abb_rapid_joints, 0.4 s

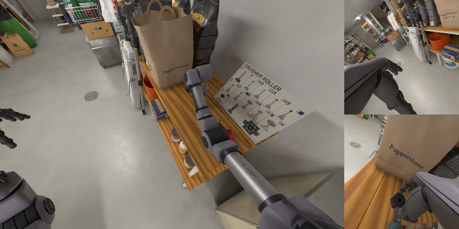R joints 53 6 62 1 -79 5, 722 -340 133, -1 1 -100, 99 -14 -1, 17, tips 14 24 124, 22 68 125, 5 45 63, -12 43 55, -28 40 51. L joints 54 27 96 28 -113 3, 592 425 310, 0 0 -100, -100 0 0, 96, tips 15 12 123, 26 -105 124, 5 -106 125, -16 -106 122, -40 -102 103. Torso joints 801. Base. Camera 226 -25 682, 52 -20 -83, -36 -93 0
T_ROB_R: MoveAbsJ [52.8,6.3,62.4,1.3,-78.8,4.9], vmax, fine, tool0;
T_ROB_R: g_MoveTo 17.4;
T_ROB_R: Set_thumb [14.3,24.1,123.8];
T_ROB_R: Set_index [22.4,68.4,125.3];
T_ROB_R: Set_middle [5.0,44.7,63.2];
T_ROB_R: Set_ring [-11.8,43.1,55.4];
T_ROB_R: Set_little [-27.7,40.1,50.8];
T_ROB_L: MoveAbsJ [54.4,26.9,96.2,27.9,-112.9,3.0], vmax, fine, tool0;
T_ROB_L: g_MoveTo 96.0;
T_ROB_L: Set_thumb [15.0,12.0,123.1];
T_ROB_L: Set_index [25.9,-105.4,124.4];
T_ROB_L: Set_middle [5.0,-106.2,125.3];
T_ROB_L: Set_ring [-16.1,-106.3,121.7];
T_ROB_L: Set_little [-39.7,-102.0,103.2];
Set_torso [801.1];
Set_base [0.0,0.0,0.0];

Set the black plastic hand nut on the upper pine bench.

T_ROB_R: MoveAbsJ [51.7,0.8,53.8,-15.0,-71.9,25.6], vmax, fine, tool0;
T_ROB_R: g_MoveTo 2.5;
T_ROB_R: Set_thumb [19.6,51.0,114.8];
T_ROB_R: Set_index [20.4,41.4,115.1];
T_ROB_R: Set_middle [5.0,44.8,63.2];
T_ROB_R: Set_ring [-11.6,42.7,55.7];
T_ROB_R: Set_little [-27.3,39.3,51.4];
Set_base [0.1,0.1,0.0];
